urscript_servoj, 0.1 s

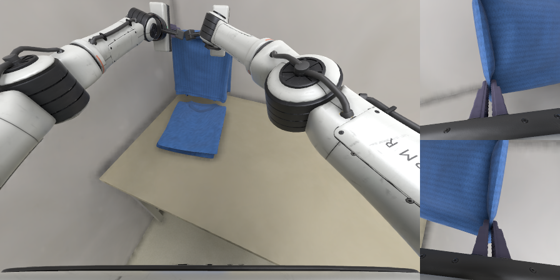R joints 94 -18 -113 9 -127 41 -22, 856 -55 1168, 93 -18 -31, 30 -6 95, 7. L joints 90 6 -83 24 67 -22 -72, 893 137 1169, 93 -18 -31, -30 6 -95, 7. Torso joints 405. Base. Head 0 50. Camera 147 0 1370, 64 0 -77, 0 -100 0
servoj([1.6375, -0.3187, -1.9763, 0.1569, -2.2230, 0.7126, -0.3805]) # right
rq_move(240) # right
servoj([1.5788, 0.1107, -1.4461, 0.4212, 1.1636, -0.3895, -1.2637]) # left
rq_move(240) # left
set_torso([0.405])
set_base([0.000, 0.000, 0.0000])
set_head([0.0009, 0.8735])

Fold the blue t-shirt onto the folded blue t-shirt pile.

servoj([1.6703, -0.2330, -2.0323, 0.3740, -2.2619, 0.7785, -0.2337]) # right
rq_move(246) # right
servoj([1.5596, 0.1777, -1.4897, 0.5503, 1.0553, -0.4030, -1.1014]) # left
rq_move(245) # left
set_base([0.000, 0.000, -0.0003])
